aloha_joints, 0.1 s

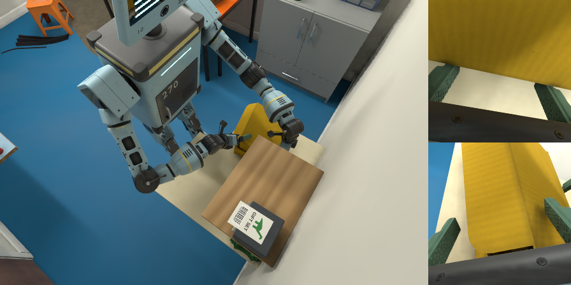R joints 46 27 -77 104 -135 32 -44, 361 78 873, 23 80 -55, 81 15 56, 108. L joints 62 9 -50 45 -137 84 -143, 570 162 817, 1 -2 -100, -19 98 -2, 96. Torso joints 515. Base. Camera 639 -453 1936, -30 35 -89, 80 59 -3
[1.073, 0.149, -0.866, 0.791, -2.391, 1.463, -2.503, 0.87, 0.803, 0.468, -1.344, 1.824, -2.363, 0.552, -0.774, 0.99, 0.515, 0.000, 0.000, 0.000]

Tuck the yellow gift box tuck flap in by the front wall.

[1.073, 0.149, -0.866, 0.792, -2.391, 1.463, -2.502, 0.87, 0.804, 0.469, -1.342, 1.829, -2.364, 0.557, -0.771, 0.94, 0.515, 0.000, 0.000, 0.000]
